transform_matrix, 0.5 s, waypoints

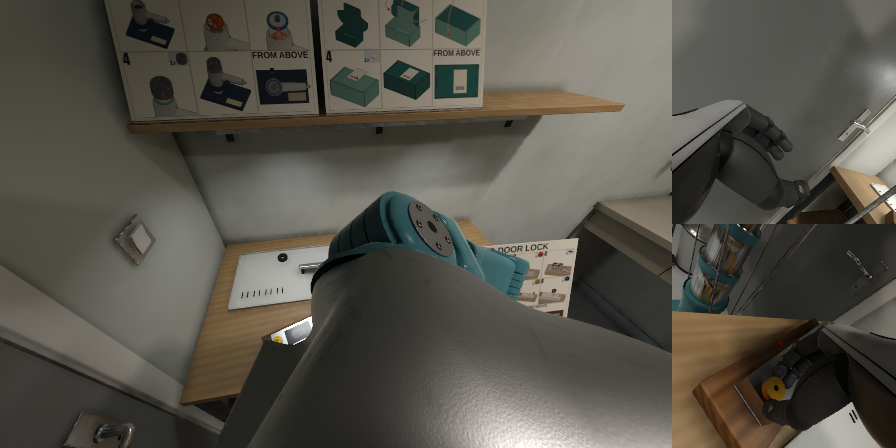R 60 -475 912, 1 0 -100, 52 85 1, 25, tips 14 26 124, 24 68 125, 6 64 124. L 117 267 950, 34 -92 -18, -94 -35 -1, 38, tips 15 -20 124, 21 -74 125, 4 -74 125. Base. Head -76 40. Camera 43 -83 1557, 19 -74 -65, -97 -25 0
right matrix: -0.852 0.523 0.013 0.060 0.523 0.852 0.001 -0.475 -0.011 0.008 -1.000 0.912; gripper: 0.025; thumb: 0.014 0.026 0.124; index: 0.024 0.068 0.125; middle: 0.006 0.064 0.124
left matrix: 0.055 -0.938 0.341 0.117 -0.168 -0.345 -0.923 0.267 0.984 -0.006 -0.177 0.950; gripper: 0.038; thumb: 0.015 -0.020 0.124; index: 0.021 -0.074 0.125; middle: 0.004 -0.074 0.125
base: 0.000 0.000 0.000
head: -1.321 0.707

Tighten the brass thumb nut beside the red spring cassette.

right matrix: -0.839 -0.544 0.000 0.061 -0.544 0.839 0.005 -0.472 -0.003 0.004 -1.000 0.912; gripper: 0.028; thumb: 0.015 0.025 0.124; index: 0.024 0.069 0.125; middle: 0.006 0.068 0.125
left matrix: 0.056 -0.938 0.341 0.117 -0.168 -0.346 -0.923 0.267 0.984 -0.006 -0.177 0.950; gripper: 0.039; thumb: 0.015 -0.019 0.124
base: 0.000 0.001 0.000
